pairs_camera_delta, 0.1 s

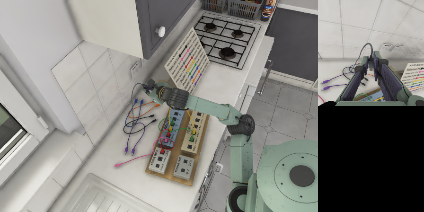R -58 -81 1112, -54 -21 81, 59 -79 19, 12. Base. Camera 1197, -6 -61 -79

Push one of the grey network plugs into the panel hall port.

position x=-18 y=-1 z=-51 rotation rx=+9.9 ry=-5.7 rz=-6.4 grip=-12 | base forward=+0 left=+0 turn_left=+0.0
